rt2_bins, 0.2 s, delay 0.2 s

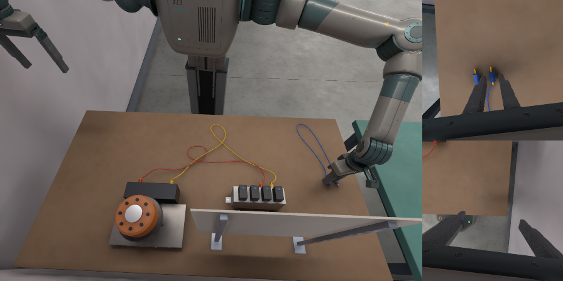R 372 -472 369, 0 0 -100, 0 -100 0, 128. L 483 611 30, 0 0 -100, 37 -93 0, 29. Base. Camera 846 167 817, -52 -8 -85, -16 99 1

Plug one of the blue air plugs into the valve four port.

0 128 128 128 128 128 128 0 128 128 126 128 128 128 198 128 128 128
